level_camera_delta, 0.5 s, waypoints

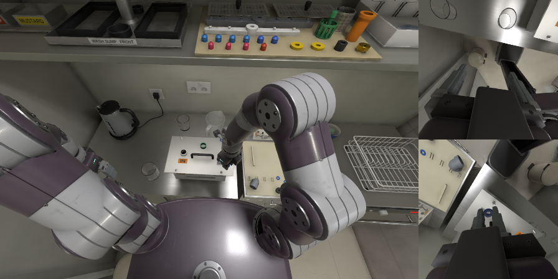R 81 649 304, 1 100 0, -71 1 -70, 20. L -390 547 218, 0 100 1, 100 0 -3, 94. Base. Camera 905, 0 83 56, 100 0 0

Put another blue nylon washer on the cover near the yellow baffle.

R482533498500495501480 L500500501500500500500 B500500500
